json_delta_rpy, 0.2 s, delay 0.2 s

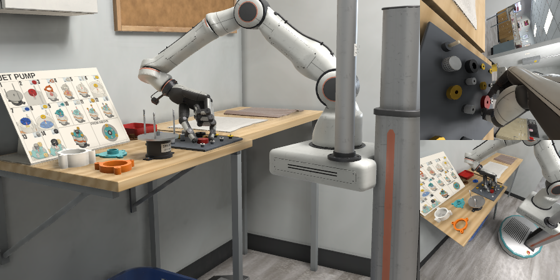R 466 191 879, -52 24 -82, -46 -89 3, 18, tips 21 38 176, 22 94 178, 9 61 98, -14 57 88, -30 56 79. Base. Camera -777 1357 1174, 71 -68 -18, -70 -72 -2

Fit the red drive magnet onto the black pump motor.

{"arm": {"position": {"x": 0.3, "y": 0.1, "z": 2.5}, "grip": 0.02, "middle": {"middle_x": 0.1, "middle_y": 0.0, "middle_z": -2.6}, "ring": {"ring_x": 0.2, "ring_y": 0.4, "ring_z": -2.4}, "little": {"little_x": -0.6, "little_y": 0.7, "little_z": -2.0}}}
